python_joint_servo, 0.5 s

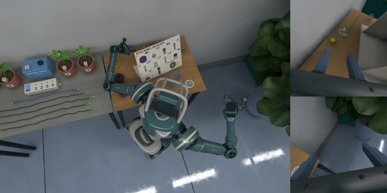R joints 62 50 -26 125 -126 95 38, 507 -244 1083, 81 13 -57, 16 -99 0, 110. L joints -42 48 75 97 97 -71 139, 307 638 928, 83 -8 -55, -10 -99 0, 40. Torso joints 300. Base. Camera -279 -144 2194, 27 27 -93, 76 -65 3
right.servo_j([1.074, 0.874, -0.450, 2.176, -2.198, 1.661, 0.660])
right.gripper.move(0.110)
left.servo_j([-0.724, 0.839, 1.305, 1.685, 1.694, -1.246, 2.420])
left.gripper.move(0.040)
torso.move(0.300)
base.move(0.000, 0.000, 0.000)

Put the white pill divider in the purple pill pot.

right.servo_j([1.069, 0.875, -0.450, 2.178, -2.200, 1.658, 0.661])
left.servo_j([-0.567, 1.053, 0.914, 1.568, 1.657, -0.965, 2.513])
torso.move(0.301)
